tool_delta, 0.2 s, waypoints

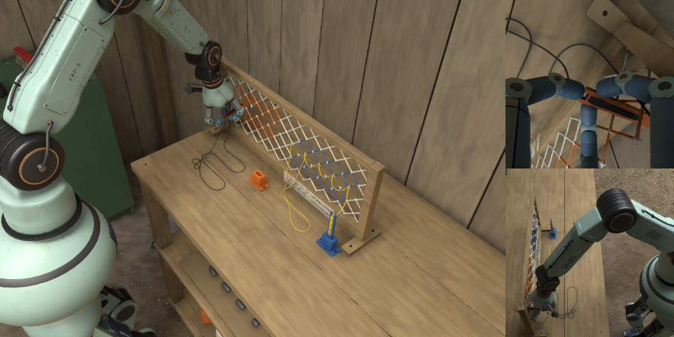R -92 826 1124, 18 97 16, 73 -25 63, 16, tips 0 -15 131, 15 7 132, -15 7 131. Base. Camera 1742, -1 68 74, 100 1 0

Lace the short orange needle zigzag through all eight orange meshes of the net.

R500500500500500500485t500502498i494498497m506498498 B500500500
